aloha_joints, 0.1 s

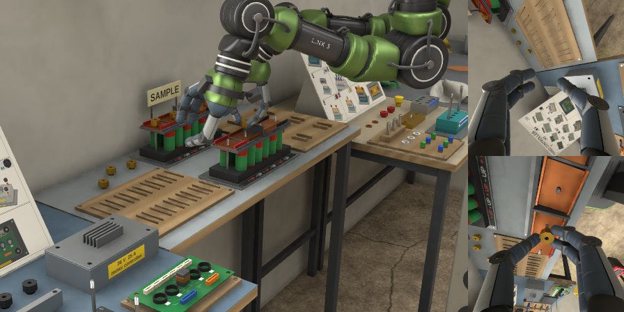R joints -47 5 93 -20 -59 -139, 435 132 979, 2 13 -99, -97 -24 -5, 14, tips 0 -17 145, 12 16 147, -12 14 146. L joints 48 -11 123 -6 -93 -83, 380 462 1062, 63 -11 -77, -57 60 -56, 34, tips 0 26 146, 12 -25 147, -12 -25 147. Torso joints 816. Base. Camera -234 1439 1463, 44 -82 -37, -88 -48 2
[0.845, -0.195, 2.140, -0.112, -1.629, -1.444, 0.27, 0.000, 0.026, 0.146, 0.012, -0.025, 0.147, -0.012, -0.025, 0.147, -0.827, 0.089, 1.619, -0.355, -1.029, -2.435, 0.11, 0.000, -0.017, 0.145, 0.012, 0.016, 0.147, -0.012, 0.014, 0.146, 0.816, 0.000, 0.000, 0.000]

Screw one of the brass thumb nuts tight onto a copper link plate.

[0.845, -0.195, 2.141, -0.112, -1.629, -1.444, 0.27, 0.000, 0.026, 0.146, 0.012, -0.025, 0.147, -0.012, -0.025, 0.147, -0.826, 0.087, 1.603, -0.359, -1.012, -2.427, 0.00, 0.000, -0.009, 0.142, 0.012, 0.007, 0.144, -0.012, 0.007, 0.144, 0.816, 0.000, 0.000, 0.000]
